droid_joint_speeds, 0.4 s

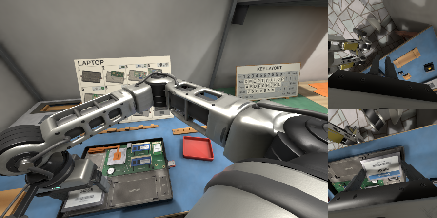R joints 82 7 -90 103 -96 93 -53, 327 42 44, -3 -5 -100, 50 86 -5, 99. L joints 133 78 -109 133 -68 101 155, 289 289 196, 0 0 -100, 99 16 0, 16. Torso joints 301. Base. Head -39 39. Camera 107 -54 423, 60 -49 -63, -63 -78 0

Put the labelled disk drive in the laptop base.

[-0.09, 0.01, -0.09, -0.01, -0.11, -0.09, -0.01, 0.19, 0.00, 0.00, 0.00, 0.00, 0.00, 0.00, 0.00, 0.85, 0.000, 0.000, 0.000, 0.000, 0.00, 0.00]
